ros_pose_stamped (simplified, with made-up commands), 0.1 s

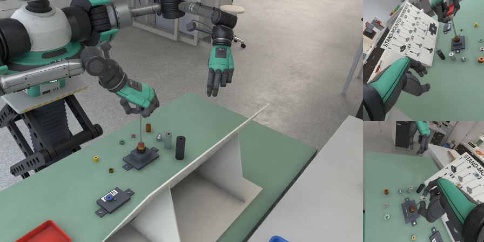R 503 12 162, -14 17 -98, 68 73 3, 4, tips 17 33 107, 20 58 108, 6 45 62, -10 43 56, -22 42 51. L 566 263 175, 0 -1 -100, -58 81 -1, 27, tips 15 -26 124, 24 -68 126, 7 -67 125, -10 -40 66, -22 -39 60. Base. Camera 1066 -528 656, -51 66 -55, 76 64 6
right_pose: {position: {x: 0.5031, y: 0.0123, z: 0.1620}, orientation: {x: -0.361, y: -0.926, z: -0.053, w: 0.097}}
right_gripper: {position: 0.0038}
right_thumb: {thumb_x: 0.0172, thumb_y: 0.0327, thumb_z: 0.1068}
right_index: {index_x: 0.0196, index_y: 0.0582, index_z: 0.1082}
right_middle: {middle_x: 0.0061, middle_y: 0.0447, middle_z: 0.0624}
right_ring: {ring_x: -0.0104, ring_y: 0.0426, ring_z: 0.0559}
right_little: {little_x: -0.0220, little_y: 0.0420, little_z: 0.0508}
left_pose: {position: {x: 0.5663, y: 0.2630, z: 0.1746}, orientation: {x: -0.307, y: 0.952, z: -0.004, w: 0.000}}
left_gripper: {position: 0.0268}
left_thumb: {thumb_x: 0.0146, thumb_y: -0.0260, thumb_z: 0.1245}
left_index: {index_x: 0.0236, index_y: -0.0683, index_z: 0.1258}
left_middle: {middle_x: 0.0065, middle_y: -0.0673, middle_z: 0.1253}
left_ring: {ring_x: -0.0100, ring_y: -0.0401, ring_z: 0.0659}
left_little: {little_x: -0.0216, little_y: -0.0393, little_z: 0.0596}
base: {forward: 0.0000, left: 0.0000, turn_left: 0.000}

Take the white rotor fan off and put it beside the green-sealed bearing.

right_pose: {position: {x: 0.5028, y: 0.0132, z: 0.1688}, orientation: {x: -0.361, y: -0.926, z: -0.054, w: 0.096}}
right_gripper: {position: 0.0000}
right_thumb: {thumb_x: 0.0198, thumb_y: 0.0487, thumb_z: 0.0971}
right_index: {index_x: 0.0220, index_y: 0.0418, index_z: 0.0967}
right_middle: {middle_x: 0.0061, middle_y: 0.0444, middle_z: 0.0630}
right_ring: {ring_x: -0.0106, ring_y: 0.0429, ring_z: 0.0557}
right_little: {little_x: -0.0214, little_y: 0.0412, little_z: 0.0510}
left_pose: {position: {x: 0.5654, y: 0.2633, z: 0.1748}, orientation: {x: -0.307, y: 0.952, z: -0.004, w: 0.000}}
left_gripper: {position: 0.0269}
left_thumb: {thumb_x: 0.0147, thumb_y: -0.0258, thumb_z: 0.1245}
left_index: {index_x: 0.0236, index_y: -0.0678, index_z: 0.1258}
left_middle: {middle_x: 0.0065, middle_y: -0.0674, middle_z: 0.1253}
left_ring: {ring_x: -0.0100, ring_y: -0.0401, ring_z: 0.0661}
left_little: {little_x: -0.0214, little_y: -0.0393, little_z: 0.0596}
base: {forward: 0.0000, left: -0.0001, turn_left: 0.000}
